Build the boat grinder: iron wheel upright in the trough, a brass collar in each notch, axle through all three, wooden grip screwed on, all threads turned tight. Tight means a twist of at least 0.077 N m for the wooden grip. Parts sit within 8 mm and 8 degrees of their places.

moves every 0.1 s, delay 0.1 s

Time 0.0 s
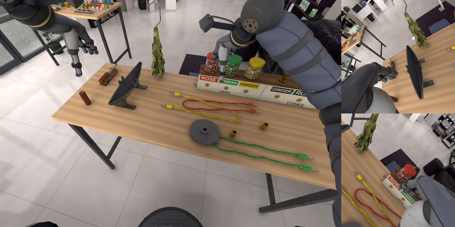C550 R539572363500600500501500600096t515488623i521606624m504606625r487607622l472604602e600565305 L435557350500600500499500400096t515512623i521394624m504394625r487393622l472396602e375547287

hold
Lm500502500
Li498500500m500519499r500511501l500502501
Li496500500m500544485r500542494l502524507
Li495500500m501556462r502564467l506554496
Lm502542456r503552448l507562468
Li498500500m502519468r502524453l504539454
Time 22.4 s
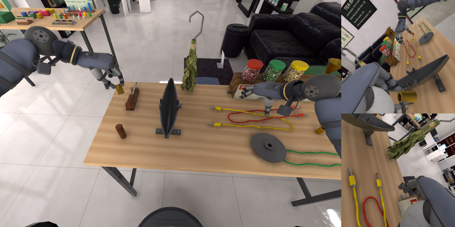C550 R584609354513597521438492578096t515488623i521606624m504606625r487607622l472604602e621596260 L449585356527596508405528487009t515471624i516438625m507455563r490457556l478458551e374563286

R516504474484499498500e506492497
R514503476486499498500e505493497
R512501479488499499500e504494498
R510500482490498499500e503495499
R507499486492498499500e503496499
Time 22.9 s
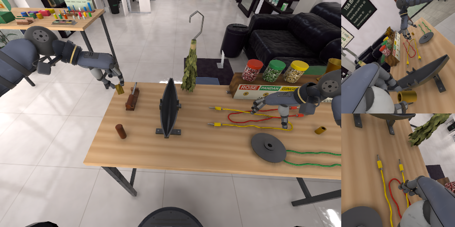C550 R594612338517598490436519575096t515488623i521606624m504606625r487607622l472604602e624592258 L449585356527596508405528487009t515471624i516438625m507455563r490457556l478458551e374563286

R505499490494499500500e502497500
R504499494496500500500e501498500
R502499497
hold
hold
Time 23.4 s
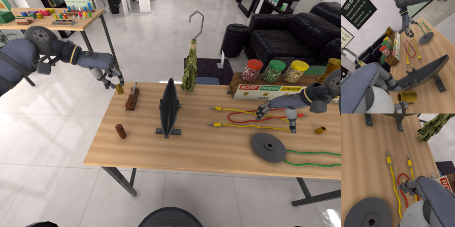C550 R596612332518597481435526572096t515488623i521606624m504606625r487607622l472604602e625590257 L449585356527596508405528487009t515471624i516438625m507455563r490457556l478458551e374563286

hold
R500512500t500507501i500493501m500492500r500493500l500495503
R500525500t500512501i500488501m500488500r500488500l500491505
R500531499t500512501i500487501m500488500r500488500
R500531500t500506500i500496500m500499500r500494500
R500528500t500512501i500495501m500497500r500494500l501495502
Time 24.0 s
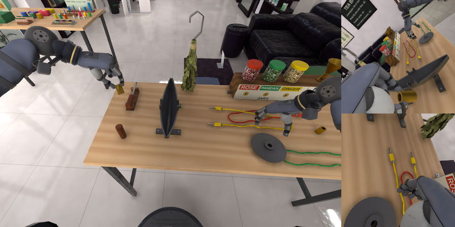C550 R596619332518596480435526572085t515497624i521596626m504597625r488598622l472598606e624593255 L449585356527596508405528487009t515471624i516438625m507455563r490457556l478458551e375563286

R500524500t500503500i500498500m500496500r500497500l501498501
R500517500t500502500i500497500m500495500r500496500l500497501
R500510499m500496500 Lt503482494
R500504499t500514500i500495500m500497500r500499500
R500501500t499500500i500499500m500498500
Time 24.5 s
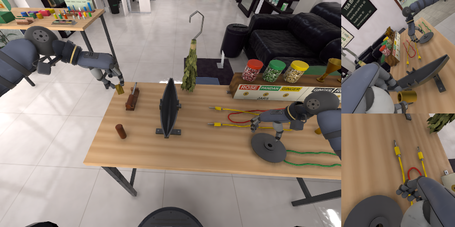C550 R596631332518596480435526572071t515505625i521590626m504591625r488590622l472592608e622596252 L449585356527596508405528487009t515471624i516438625m507455563r490457556l478458551e374563286

Rt500509500i500496500m500497500
Rt500492500i500502500m500501500l501499500
R500502500m500501500
R500509499501500501500m500501500
R500517499503500503500l500499501
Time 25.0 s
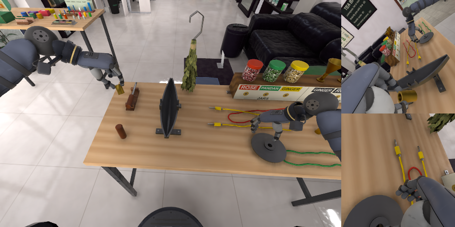C550 R596632333518597481435526572067t515507625i521588626m504589625r488590622l473591608e622597252 L449585356527596508405528487009t516471624i516438625m507455563r490457556l478458551e374563286

R501518499504500504500
R501516499504500504500
R500512499503500502500l500501500
R499508500502500501500
R497504501501500501500
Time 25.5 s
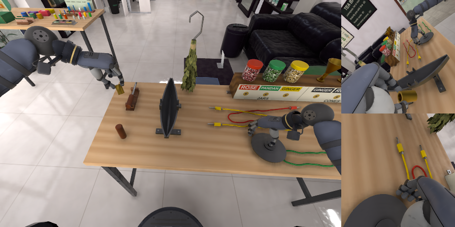C550 R596640332512598486434518573070t515504625i521589626m504589625r488590622l473590609e621600247 L449585356527596508405528487009t516471624i516438625m507455563r490457556l478458551e374563286

R495503502t500500499
R489501504
R484501506
R480500508t503506501
R477500508t504508501
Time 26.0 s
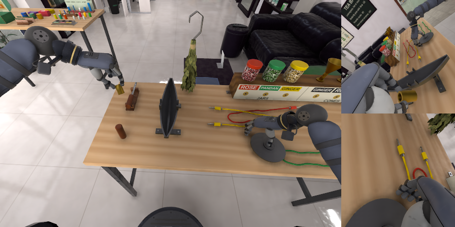C550 R592642334512598487434518573076t512498624i521589626m504589625r488590622l473590609e619602248 L449584356527596508405528487009t516471624i516438625m507455563r490457556l478458551e374563286

R478500508500500500500t505510501
R482501507499500499500t506512501
R488503504496500497500t507514501
R494504502494501495500t507515501
Rt507515500
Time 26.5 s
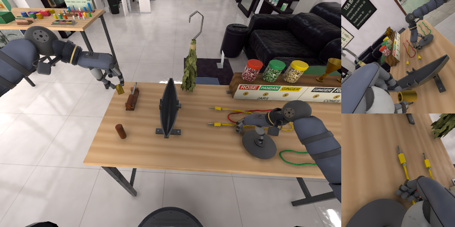C550 R585642337515598484434522572076t512499624i521589626m504589625r488590622l473590609e616604255 L449584356527596508405528487009t516471624i516438625m507455563r490457556l478458551e374563286

Rt506514500
R498504500499500499500t506513500 Lt501483495
Rt505512500i500502499
hold
Rt503508500
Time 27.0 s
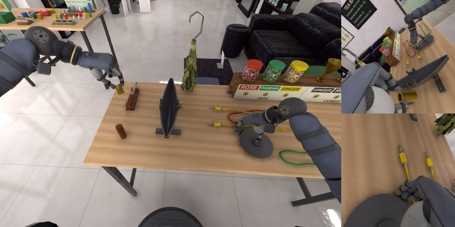C550 R584642337517597482435525572067t517507624i521588626m504589625r488590622l473590609e615604257 L449584356527596508405528487009t516471624i516438625m507455563r490457556l478458551e374563286

Rt502507500i500503500
Rt501506500
Rt501505501m500501500
Rt500503501i500504500
Rt500502501
Rt499503500i500497500m500497500r500497500l500497500
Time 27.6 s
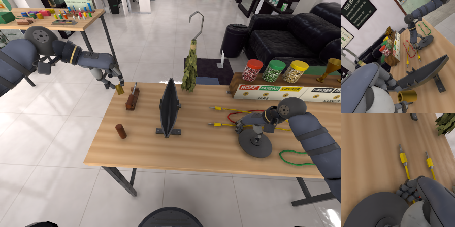C550 R584642337518597481435526572064t517509625i521588625m504589625r488590622l473590609e615604257 L449585356527596508405528487009t516471624i516438625m507455563r490457556l478458551e375563286

Rt498500500i500495500m500495500r500495500l500495500
Rt498499499i500494500l500496500
Rt499499500i501494500m500495500r500495500l499500499
Ri501495500m500495500r500495500l499503498
Ri500495500m500495500r500495500l499504498
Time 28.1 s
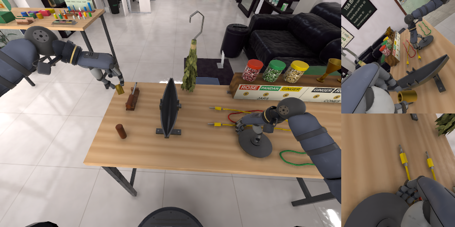C550 R584642337518597481435526572062t516507624i521583625m504584625r488585622l474582611e615604257 L449585356527596508405528487009t516471624i516438625m507455563r490457556l478458551e375563286

Ri500500501m500495500r500495500l499508498
Rt500507500i500497500m500499500r500495500
Rt501525498i500489499m500496499l499506498
Rt502540492i499481497m500492498l500501500
Rt503545489i499478496m500489497l500499500
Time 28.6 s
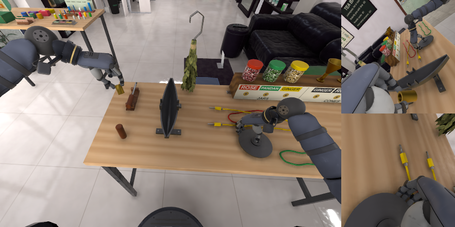C550 R584642337518596481435526572057t515508624i521581625m504581625r488577622l472589609e615604257 L449585356527596508405528487009t516471624i516438625m507455563r490457556l478458551e375563286

Rt503545488i499475495m500486497r500494499l500497501
Rl500498501
Lt500482495
Rr501493499
Rl500501500
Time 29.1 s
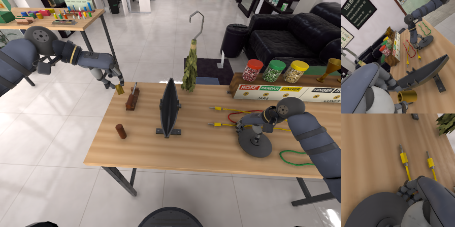C550 R584642337518596480435527571055t515510624i521581625m503581625r487577622l472587610e615604257 L449585356527596508405528487009t515471624i516438625m507455563r490457556l478458551e375563286

hold
hold
hold
R501501499502500502500
R501499499503500503500
R501497499504500504500
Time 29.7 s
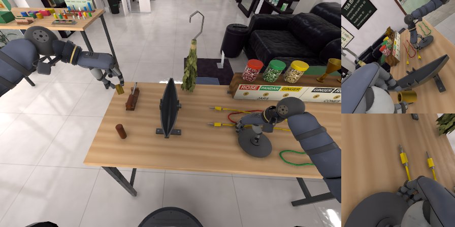C550 R584642337518596481435526572055t516510624i521581625m503581625r487577622l472588610e615604257 L449585356527596508405528487009t514471624i516438625m507455563r490457556l478458551e375563286

R501496498505500504500
R501495498505500504500
R502494498504500504500
R501494499503500503500
R501495499502500502500
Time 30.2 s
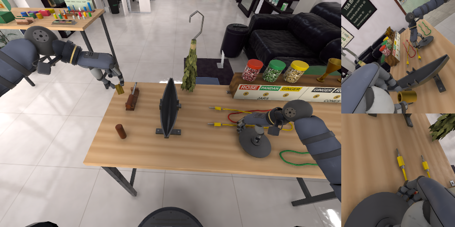C550 R584640337512598487434517573055t516510625i521580625m503580625r487577622l472588610e617604253 L449585356527596507405528487009t514471624i516438625m507455563r490457556l478458551e374563286

R500495500
R500496500501500501500e498503499
hold
R499497499
Lt503482495
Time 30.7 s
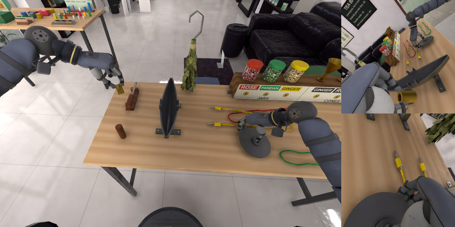C550 R584639337509599490433514573055t516510625i521580625m503580625r488576622l472588610e616605251 L449584356527596507405528487009t514471624i516438625m507455563r490457556l478458551e374563286

hold
R500495499t501544488m501487497
hold
R500496500
hold
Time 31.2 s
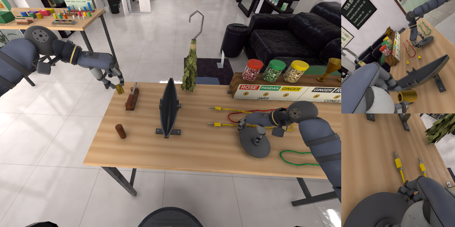C550 R584638337509599490433513573054t516511625i521580625m504579625r488576621l472588610e616604251 L449584356527596507405528487009t516471624i516438625m507455563r490457556l478458551e374563286

Rt503539488r500494499
hold
R502500498
R501499498502500502500
R501499498
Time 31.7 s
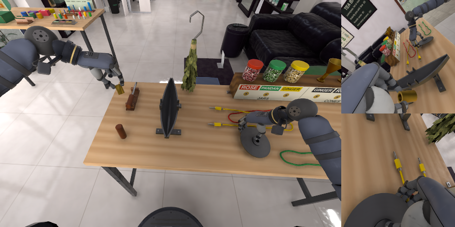C550 R584638337510599488434515573048t516515624i521579625m504579625r487575622l472588610e617604252 L449585356527596507405528487009t516471624i516438625m507455563r490457556l478458551e375563285

hold
hold
hold
R499500500497500498500t501522496i500487498m500493499r500497499
R497498501493500494500t500502500i500499500m500499500r500499500
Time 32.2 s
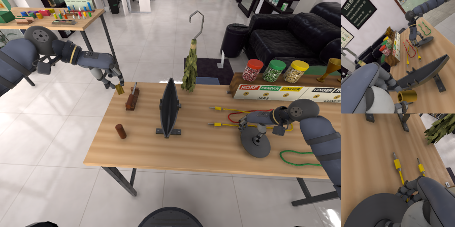C550 R584637337510599489434515573048t516515624i521579625m504579625r487575621l472588610e617604252 L449585356527596507405528487009t516471624i516438625m507455563r490457556l478458551e375563286

R497494501491500492500t500499500i500501500m500501500r500501500
R499492500491500492500l500498500
R502487497495500495500l499499500
R505485494r500502500l499497500
R507484492503500502500i500497500m500497500l500497500
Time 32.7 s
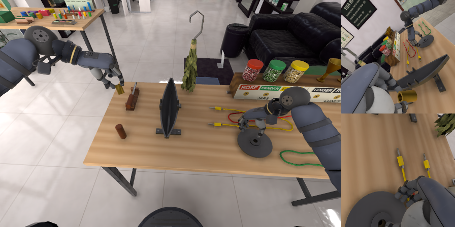C550 R584633336522594476436533570050t516515624i521580625m504580625r487576621l472586610e616601261 L449585356527596508405528487009t516471624i516438625m507455563r490457556l478458551e375563286

R508484490506500505500t499501500l501494500
R510484488508500508500i500497500l500497500
R512484487510500510500t499502500l500497500
R513485486511500510500l500498499
R513487485511500510500 Lt501482494
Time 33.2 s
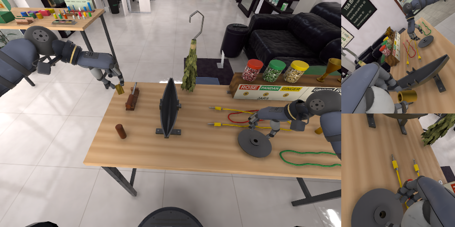C550 R589624331510599489433514573046t515516624i521577625m504577625r487577621l472580610e622598250 L449585356527596507405528487009t516471624i516438625m507455563r490457556l478458551e375563286

R514489484512500511500
R515491483512500511500
R515494483511500510500
R514496485510500509500
R512499488508500507500
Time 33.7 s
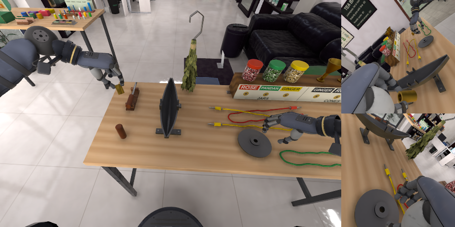C550 R596619323490599511433485573045t515516624i521576625m504577625r487577621l472579609e619602230 L449584356527596508405528487009t515471624i516438625m507455563r490457556l478458551e374563286

R509501491505500505500
R504501495502500503500
R501500498
hold
hold
R496503505498500498500t500492500i500509500m500508500r500509500l500509500
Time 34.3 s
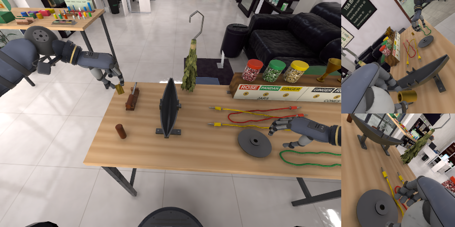C550 R599619320484597518435476572045t515516624i521576625m504577625r487577621l472579609e614607224 L449585356527596508405528487009t515471624i516438625m507455563r490457556l478458551e374563286

R491507510496500496500t500483500i500517500m500517500r500517500l501513499
R487510515495500495500t500476500i500524500m500523500r501520500l501517496
R484512517493500494500t500479499i500521499m500521500r500519500l501514495
R484512517493500493500t500487498r500511500
R485512516493500494500r500507500l500505498
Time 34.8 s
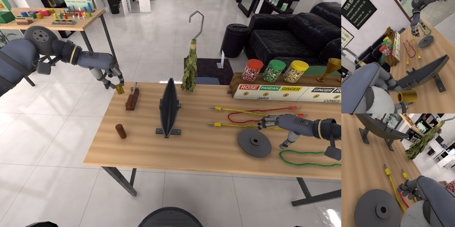C550 R594623326491599510433486573092t515493624i521601625m504600626r488598622l473597606e618604231 L449584356527596508405528487009t515471624i516438625m507455563r490457556l478458551e374563286

R486512515494500494500r500504500l499504498
R487513514495501495500
R490515510496500496500
R493516506498500498500
R497513503499500499500
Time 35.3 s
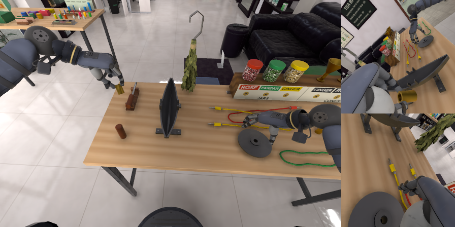C550 R588630332500600499433501574096t515488623i521604625m504605626r487606622l472604603e620602243 L449584356527596508405528487009t515471624i516438625m507455563r490457556l478458551e374563286

R499509500
R500505499
hold
hold
hold
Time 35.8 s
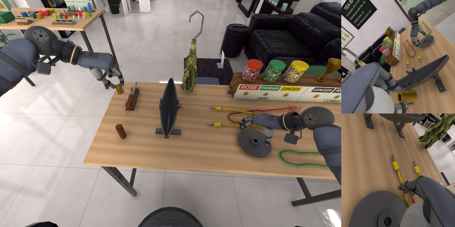C550 R586635333502600497433503574096t515488623i521604625m504605626r487606622l472604602e619603243 L449584356527596508405528487009t515471624i516438625m507455563r490457556l478458551e374563286

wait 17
R500507500
R500513501
R500515500
R500514500
R500513500
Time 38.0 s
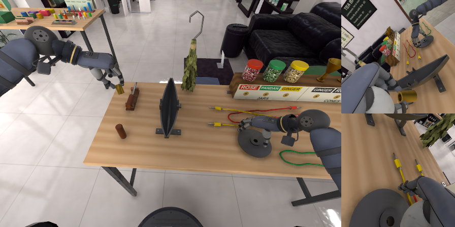C550 R587639334502600497433503574096t515488623i521604625m504605626r487606622l472604602e618605243 L449584356527596508405528487009t515471624i516438625m507455563r490457556l478458551e374563286

R500511500
R501513499
R501513499t502504502
hold
R501509499t503508503
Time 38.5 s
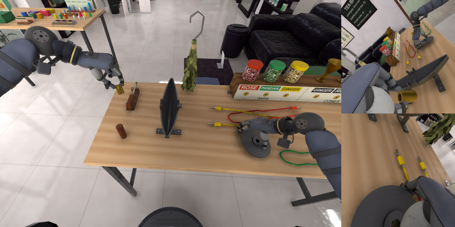C550 R587643334503600497433505574096t513483621i521604625m504605626r487606622l472604602e617606243 L449585356528596508405528487009t515471624i516438625m507455563r490457556l478458551e375563286

Rt503509503
Rt503510503i500502499
Rt503510503
Rt504511504
Rt504512504
hold
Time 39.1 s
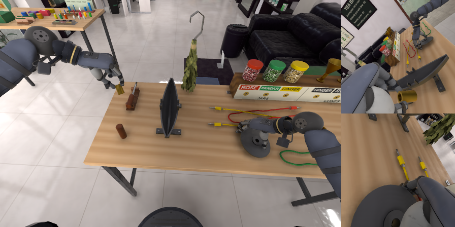C550 R587643334504600496433505574096t514484622i521605624m504605626r487606622l472604602e617606244 L449585356528596508405528487009t515471624i516438625m507455563r490457556l478458551e375563286

Rt504513504
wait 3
Ri500499500
Rt504512503
R502510497502500503500
hold
Ri500498501
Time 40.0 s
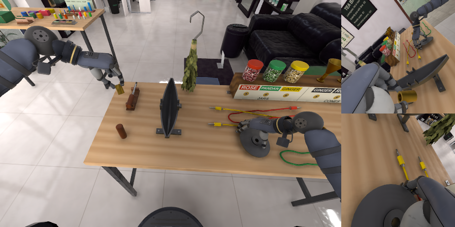C550 R587643334504600497433505574096t515486622i521607624m504605626r487606622l472604602e618606244 L449585356528596508405528487009t515471624i516438625m507455563r490457556l478458551e375563286

Rt504511503
Rt504510503i500497501
R501510498t504508502
Ri500496501 Lt500483495
Rt503506501i500496501
Rt503505501
hold
Ri500496502
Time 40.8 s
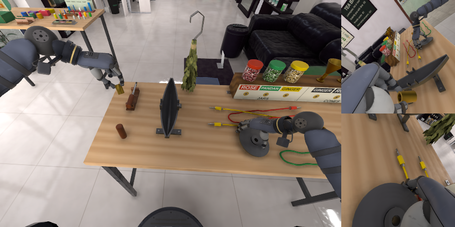C550 R587643334505600496433506574096t515489623i521607624m504605626r487606622l472604602e617606244 L449585356528596508405528487009t514471624i516438625m507455563r490457556l478458551e375563286

Ri500495502
hold
Ri500492503
Ri500492503
Rt502504501i500491503
Rt502504501i499490504
R502510497 Lt502482495
Ri499490503
Rt502505501i500489503
hold
Ri500490503
